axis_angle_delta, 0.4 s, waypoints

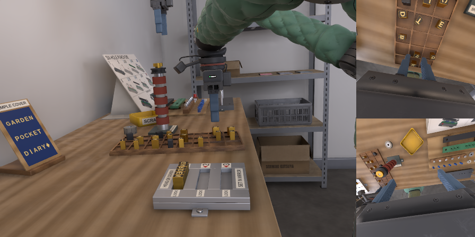R 766 -233 329, 0 0 -100, 0 -100 0, 110. L 601 74 75, 0 1 -100, -2 -100 -1, 29. Camera 610 861 234, 11 -97 -20, -99 -10 -7

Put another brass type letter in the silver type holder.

right position: 0.0 0.0 0.0; rotation: -0.40 -0.86 -0.30 0.1
left position: -0.1 -0.7 -1.8; rotation: -0.04 0.02 -1.00 4.0
